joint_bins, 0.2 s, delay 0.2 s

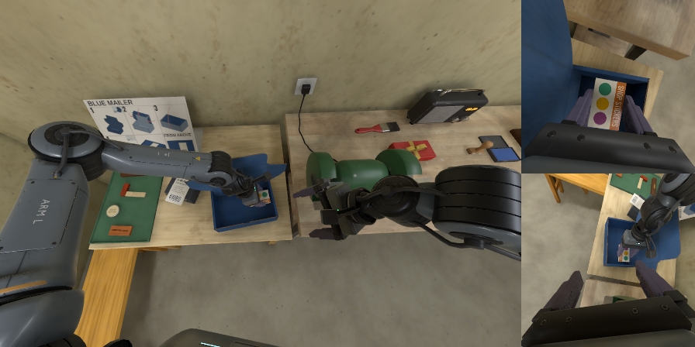R joints 93 57 -82 138 -64 12 -130, 339 -91 369, 1 52 -85, 80 51 32, 94. L joints 86 31 -118 106 -38 -13 -90, 439 49 124, 14 -36 -92, -94 -35 0, 54. Torso joints 761. Base. Camera 219 10 832, 41 7 -91, 16 -99 0

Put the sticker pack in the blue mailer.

128 128 128 128 128 128 128 255 118 125 125 118 136 126 120 108 128 128 128 128
